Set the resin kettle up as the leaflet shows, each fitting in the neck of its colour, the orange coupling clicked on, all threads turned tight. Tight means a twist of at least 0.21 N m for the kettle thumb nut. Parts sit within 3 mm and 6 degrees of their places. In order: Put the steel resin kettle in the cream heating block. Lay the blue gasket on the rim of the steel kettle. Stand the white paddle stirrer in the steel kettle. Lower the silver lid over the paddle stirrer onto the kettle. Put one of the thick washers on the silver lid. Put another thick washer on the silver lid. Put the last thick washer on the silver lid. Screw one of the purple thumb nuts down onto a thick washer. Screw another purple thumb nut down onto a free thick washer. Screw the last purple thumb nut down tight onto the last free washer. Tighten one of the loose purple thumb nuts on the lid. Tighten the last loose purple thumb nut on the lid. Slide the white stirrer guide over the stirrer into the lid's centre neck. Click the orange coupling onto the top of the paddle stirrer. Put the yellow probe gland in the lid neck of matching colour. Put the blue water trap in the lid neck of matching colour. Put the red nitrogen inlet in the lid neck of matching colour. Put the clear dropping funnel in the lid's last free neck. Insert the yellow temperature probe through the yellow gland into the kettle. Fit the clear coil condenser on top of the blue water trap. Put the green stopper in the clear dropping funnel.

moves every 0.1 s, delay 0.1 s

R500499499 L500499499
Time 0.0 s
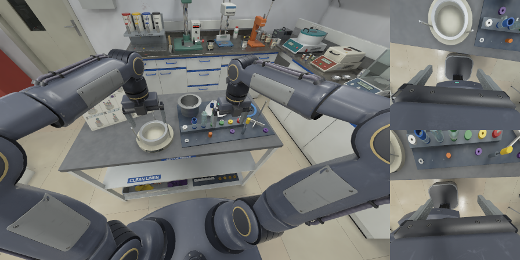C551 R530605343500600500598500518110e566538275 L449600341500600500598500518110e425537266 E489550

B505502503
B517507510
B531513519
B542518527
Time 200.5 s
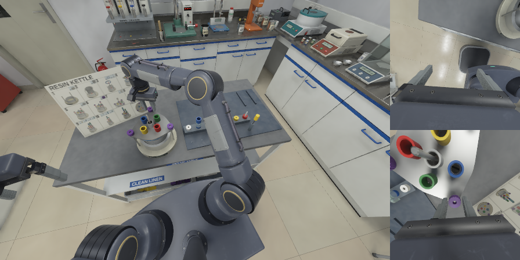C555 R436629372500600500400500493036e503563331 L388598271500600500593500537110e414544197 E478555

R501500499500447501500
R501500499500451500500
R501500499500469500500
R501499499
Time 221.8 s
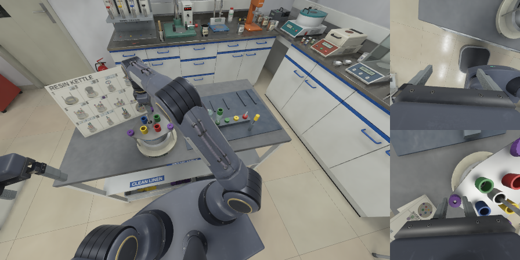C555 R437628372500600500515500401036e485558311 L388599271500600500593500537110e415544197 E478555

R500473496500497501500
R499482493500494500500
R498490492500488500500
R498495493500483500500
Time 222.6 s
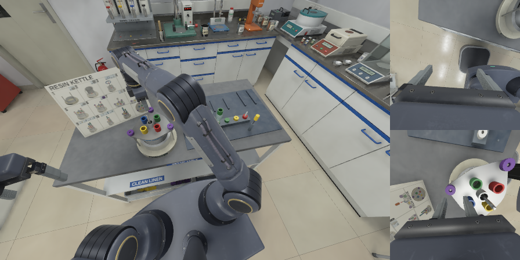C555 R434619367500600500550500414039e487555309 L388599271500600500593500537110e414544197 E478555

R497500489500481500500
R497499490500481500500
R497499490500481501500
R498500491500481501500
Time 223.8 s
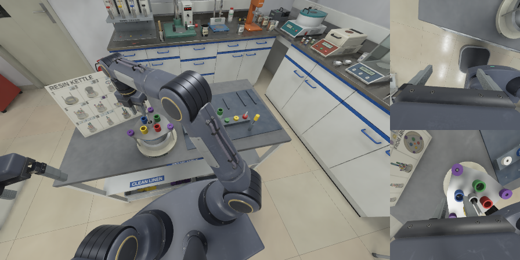C555 R429620355500600500599500483039e490551307 L388599271500600500593500537110e414544197 E478555

R497500490500481500500
R498499489500482500500
R497499488500481501500
R497500489500481501500
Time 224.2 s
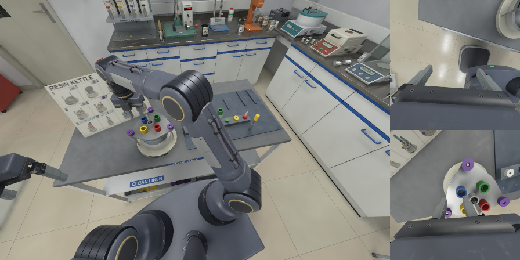C555 R427620351500600500599500511039e491551306 L388599271500600500593500537110e414544197 E478555

R497500490500481500500
R497500490500481500500
R497500490500481500500
R498499491500481500500
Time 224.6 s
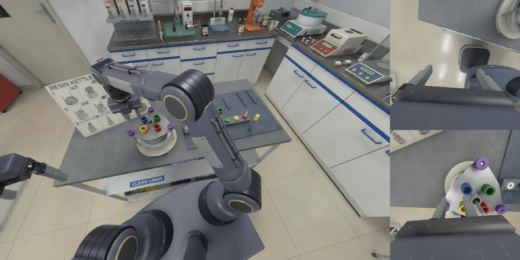C555 R426620347500600500592500539039e492550306 L388599271500600500593500537110e414544197 E478555

R498499491500481500500
R498500491500482500500
R498500491500481500500
R498500492500481500500
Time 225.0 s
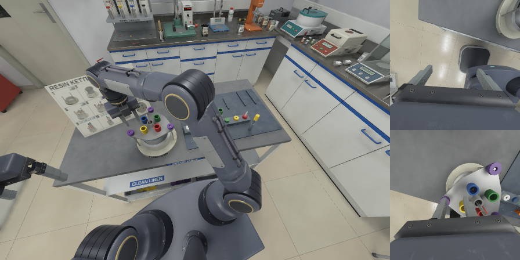C555 R424620343500600500577500564039e492550306 L388599271500600500593500537110e414544197 E478555

R498501491500481500500
R497502489500481500500
R496502488500481500500
R497502489500482500500
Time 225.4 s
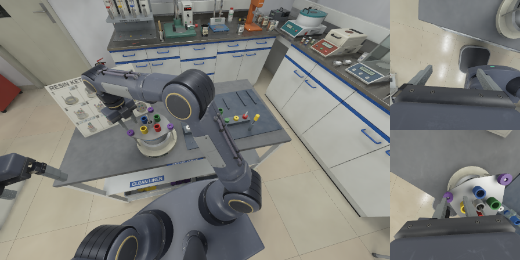C555 R422621339501600500555500583039e492550306 L388599271500600500593500537110e414544197 E478555

R498502491500483500500
R499503493500484501500
R499508495500489501500
R500513496500495500500
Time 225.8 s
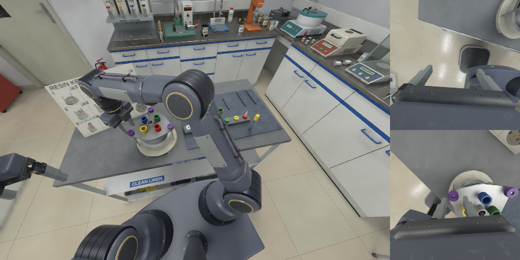C555 R421623336500600500536500593039e492550306 L388599271500600500593500537110e414544197 E478555

R500515497500498500500
R501514499
R502508500
hold
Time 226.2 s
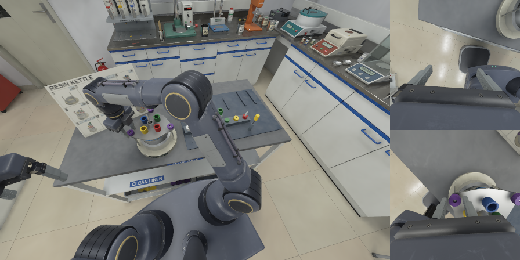C555 R421629335500600500534500594039e491551307 L388599271500600500593500537110e414544197 E478555

hold
R501499499500500500461
hold
hold
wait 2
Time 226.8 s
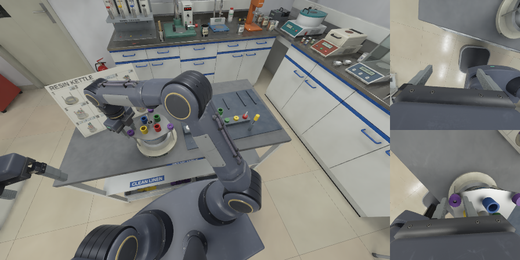C555 R421629335500600500534500594029e491551307 L388599271500600500593500537110e414544197 E478555

hold
hold
hold
R501499500500522500500
R501499500500544500500
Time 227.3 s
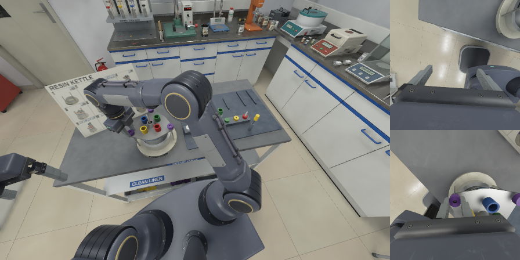C555 R421629335500600500545500590026e491551306 L388599271500600500593500537110e414544197 E478555

R501499500500553500500
R501499500500554500500e492498483
R501499500501554500500
R501499500501555500500
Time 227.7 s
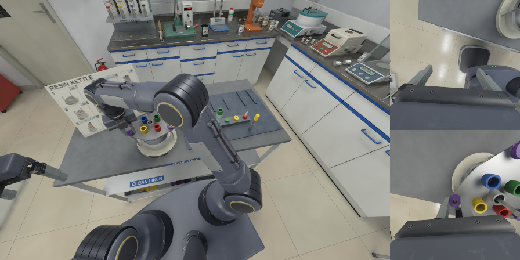C555 R420629335500600500595500532026e487550300 L388599271500600500593500537110e414544198 E478555

R502499500501554500500
R502499500500555500500
R502499500500554500500
R502499500500551500500
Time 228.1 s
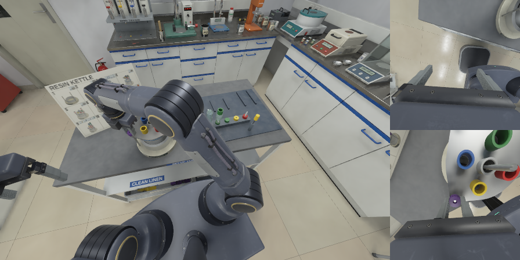C555 R421629335500600500590500456026e485550295 L388599271500600500593500537110e415544198 E478555

R502499500501533500500
R502499500501514500500
hold
R501499499
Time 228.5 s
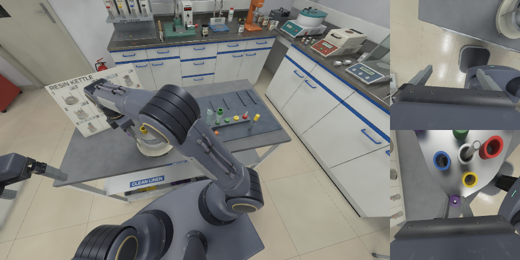C555 R421629335500600500574500433026e483550292 L388599271500600500593500537110e415544198 E478555

R501499499500502500510
hold
hold
hold
hold
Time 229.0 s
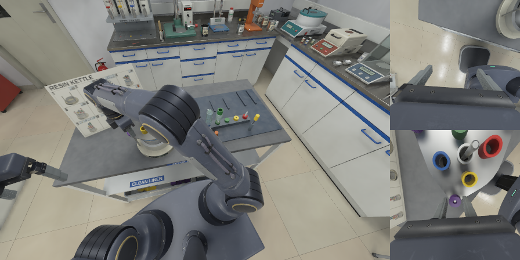C555 R421629335500600500573500432036e483550292 L388599271500600500593500537110e415544197 E478555

hold
R502485500
R503471500500499500500
R507467500500497500500
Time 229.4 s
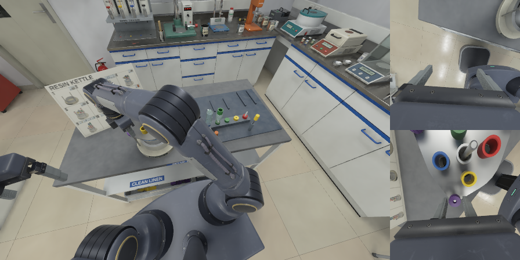C555 R421625335500600500573500431036e485549292 L388599271500600500593500537110e415544197 E478555

R512473501500493500500
R518479503500488500500
R523487504500483500500
R526489505500481500500
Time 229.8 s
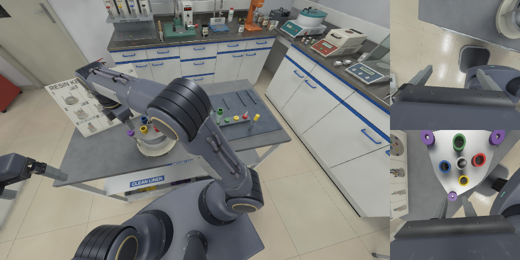C555 R426615336500600500581500442036e492545293 L388599271500600500593500537110e415544198 E478555

R527490505500481500500
R527490505500481500500
R528490505500481500500
R527491504500481500500
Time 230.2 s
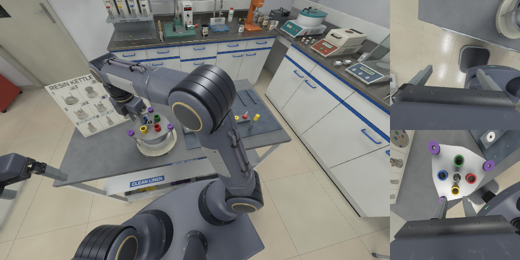C555 R437611339500600500595500468036e502540294 L388599271500600500593500537110e414544198 E478555

R526494504500481500500
R527497505500480500500
R527501504499481500500
R529506505500481500500
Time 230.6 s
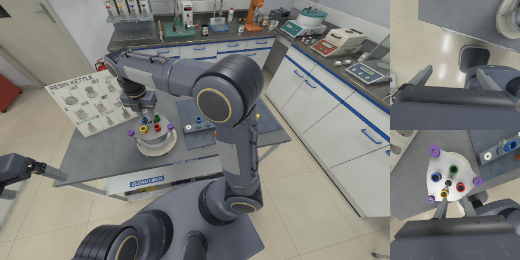C555 R448609341499600500600501497036e512537295 L388599271500600500593500537110e414544198 E478555

R529511505500481500500
R529514505500481500500
R526516505500482500500
R522517504500484500500
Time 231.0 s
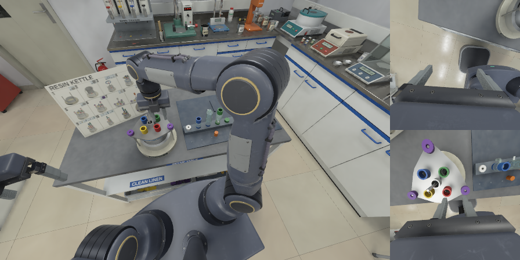C555 R460614343499600500597501525036e521535297 L388599271500600500593500537110e414544198 E478555

R516518502500489500500
R510522501500494500500
R504524500
R501521499
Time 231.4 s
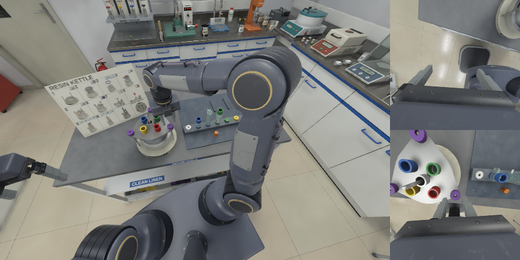C555 R466623344499600499592501539036e522536299 L388598271500600500593500537110e414544198 E478555

R500516499
R501509499
hold
hold
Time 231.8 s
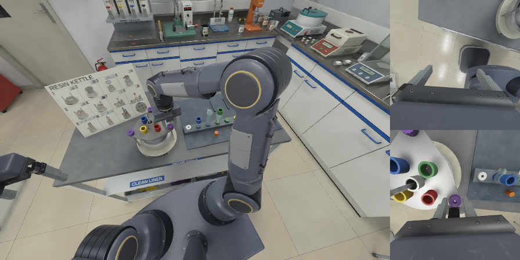C555 R466629344499600499592501539036e521536300 L388599271500600500593500537110e414544197 E478555

R501499500500500500464
hold
R501499499
hold
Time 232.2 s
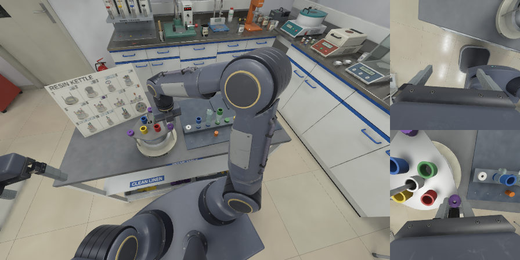C555 R466629344499600499592501539026e521536300 L388599271500600500593500537110e414544197 E478555

hold
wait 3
R501499499500520500500
R501499499500540500500
R501499499500549500500e489499488
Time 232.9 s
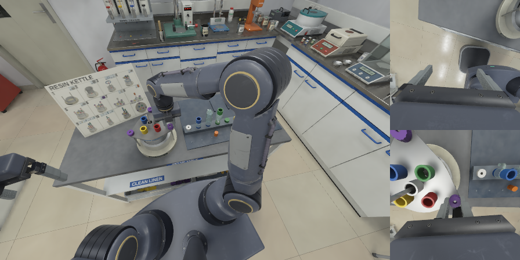C555 R466629344499600500599501512026e519536298 L388599271500600500593500537110e414544197 E478555

R501499499500550500500
R501499499500550500500
R502499500499551500500
R502499500499551500500
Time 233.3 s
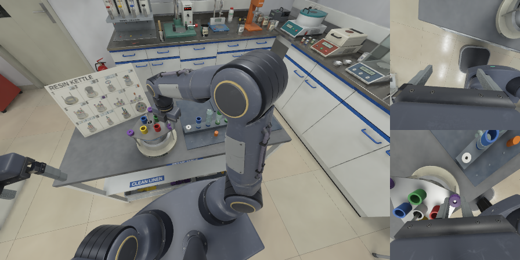C555 R465629344499600500583500444026e515536294 L388598271500600500593500537110e414544198 E478555

R502499500500550500500
R502499499500550499500
R501499499500548499500
R501500499500530500500
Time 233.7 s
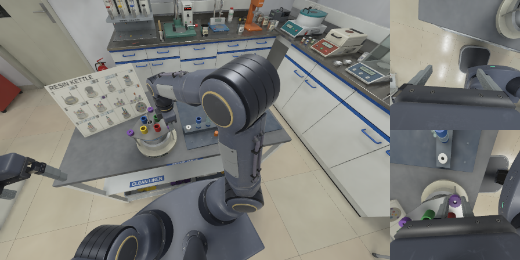C555 R466629344500600500527500404028e510536289 L388598271500600500593500537110e414544198 E478555

hold
hold
hold
R502500499500500500510
R502500499500500500509
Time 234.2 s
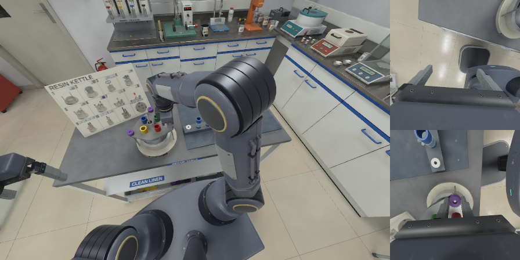C555 R466629344499600500517500401027e509536289 L388598271500600500593500537110e414544198 E478555

hold
hold
hold
hold
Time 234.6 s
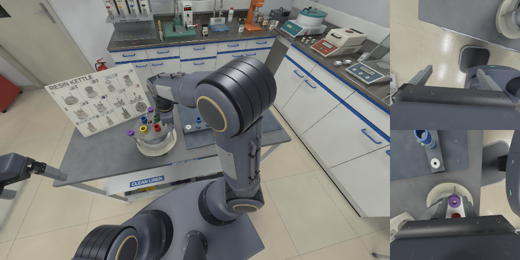C555 R466629344500600500517500401036e509536289 L388598271500600500593500537110e414544198 E478555

R501499500500489500500
R501499500500468500500
R501499499500452500500
R501499499500447501500
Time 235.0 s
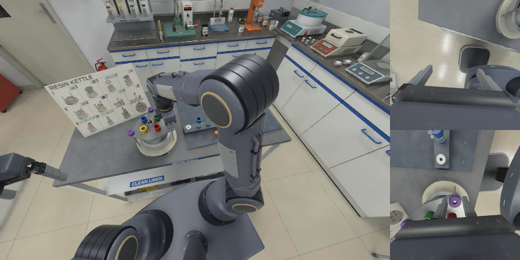C555 R466629344500600500555500416036e512536291 L388598271500600500593500537110e414544198 E478555

R501499500500447501500
R501499500500448500500
R501499499501447500500
R501500499501448501500
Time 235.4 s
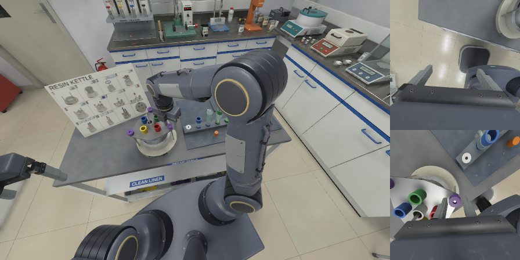C555 R466629344500600500598500480036e518536296 L388598271500600500593500537110e414544197 E478555

R501500499500459501500
R501499500500481500500
R501499500500495500500
hold
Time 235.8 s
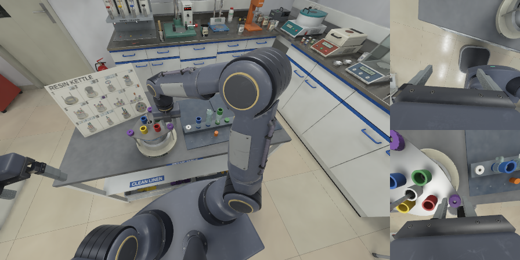C555 R466629344499600500599501517036e520536299 L388598271500600500593500537110e414544198 E478555

R501500499500500500464
hold
hold
hold
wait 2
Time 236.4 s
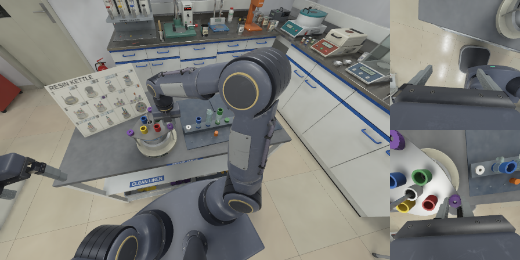C555 R466629344499600500599501517027e520536299 L388598271500600500593500537110e414544198 E478555

R502499499500513500500e495499495
R502499499500534500500
R501499500500549500500
R501499500500554500500
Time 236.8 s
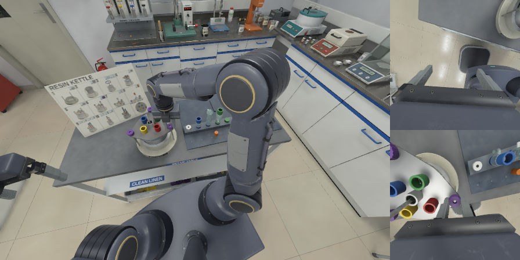C555 R466629344500600500599500486026e517536296 L388598271500600500593500537110e414544198 E478555

R502499500500557500500
R502500499500557500500
R502500499500543500500
R502500499500521500500
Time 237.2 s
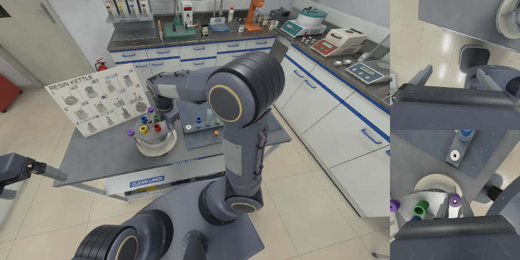C555 R466629344500600500559500419027e512536291 L388598271500600500593500537110e414544198 E478555

hold
R502500500500502500500
hold
R502500499500502500510
hold
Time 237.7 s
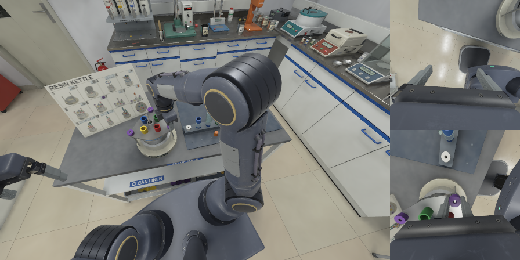C555 R466629344499600500551500414026e512536291 L388598271500600500593500537110e414544198 E478555

hold
hold
R501499500
hold
hold
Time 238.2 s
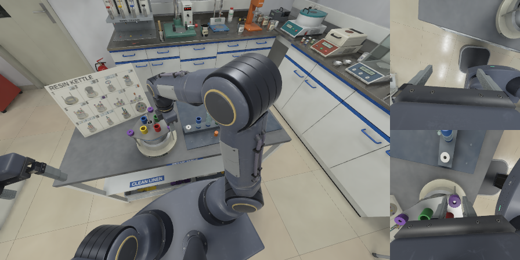C555 R466629344500600500549500413036e512536291 L388598271500600500593500537110e414544198 E478555

hold
R501486499
R501474500500499500508
R504475502500497500500
R507484504500494500500
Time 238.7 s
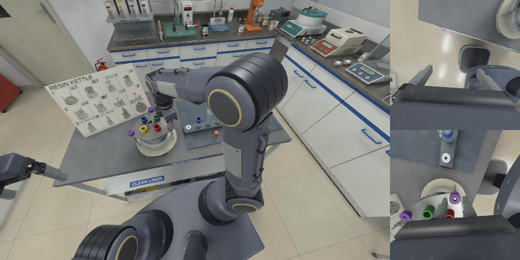C555 R466622344500600500550500414037e515535290 L388598271500600500593500537110e414544198 E478555

R509495507500489500500
R511502509500484500500
R515508512500481500500
R517511513500480500500
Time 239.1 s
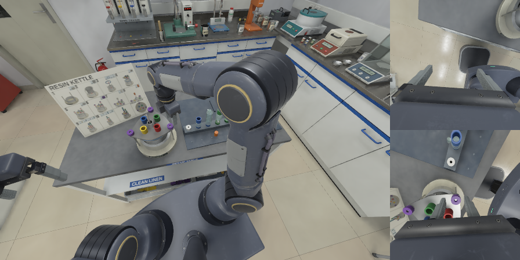C555 R470621348500600500566500424044e518535293 L388598271500600500593500537110e414544198 E478555

R516511513500480500500
R513510510500481500500
R512511510500481500500
R513512510500481500500
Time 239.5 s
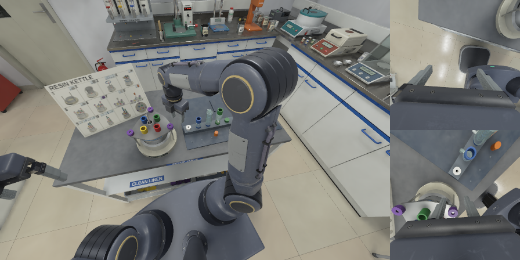C555 R476626353500600500585500447044e520536297 L388598271500600500593500537110e414544197 E478555

R514513511500481500500
R514512511500481500500
R515512512500481500500
R514513511501481500500
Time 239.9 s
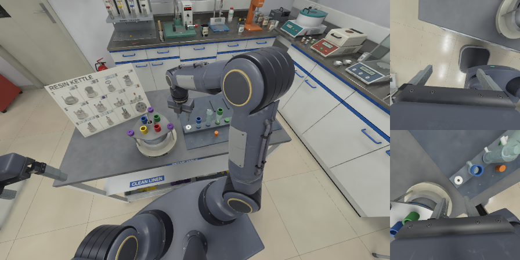C555 R481632358500600499596500473044e522537302 L388598271500600500593500537110e414544197 E478555

R512511509501484500500
R509508507500488500500
R506504504500493500500
hold
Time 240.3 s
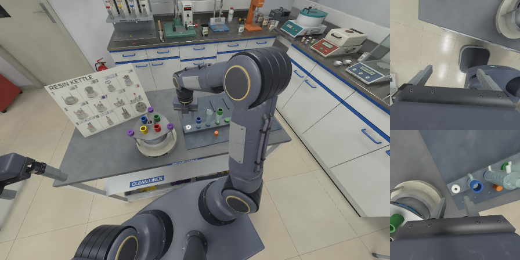C555 R486636362500600499600500495044e523539306 L388598271500600500593500537110e414544197 E478555

hold
hold
R501513499
R501527499500501501500
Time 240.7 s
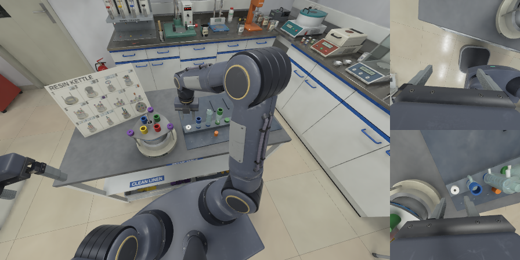C555 R486637362500600500600500495044e522539306 L388598271500600500593500537110e414544197 E478555

R501536499
R501538500
R500534500
R500525499
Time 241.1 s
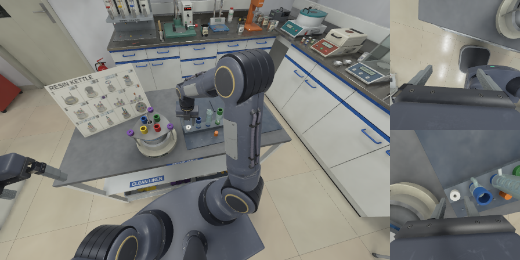C555 R486653362500600499600500495044e517543313 L388598271500600500593500537110e414544197 E478555

R501514499
hold
hold
R501499499501500500460
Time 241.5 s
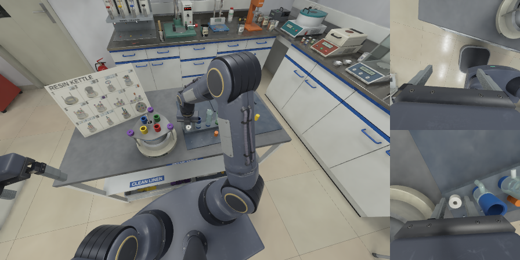C555 R486658362500600500600500495044e515544314 L388598271500600500593500537110e414544197 E478555

R501499499500500500460
R501499499500500500460
hold
R501499500500500500466
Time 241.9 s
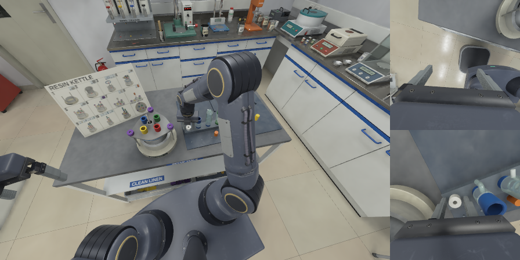C555 R486658362500600500600500495028e515544314 L388598271500600500593500537110e414544197 E478555

R500499500
hold
hold
hold
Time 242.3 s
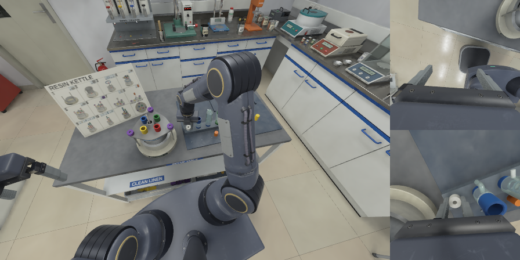C555 R486658362500600500600500495027e515544314 L388598271500600500593500537110e414544197 E478555

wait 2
R501488499
R501476499
R500469499e507490485
R498468499500499500500
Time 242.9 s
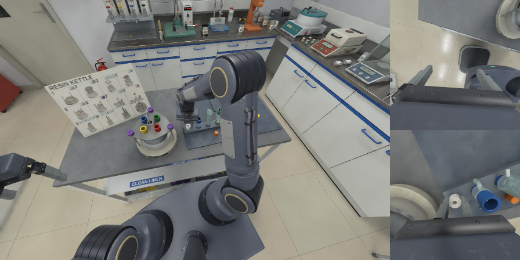C555 R486651362500600500600500495027e518541310 L388598271500600500593500537110e414544197 E478555

R493471497500495500500
R490474496500490500500
R484474494500485500500
R480472493500483500500
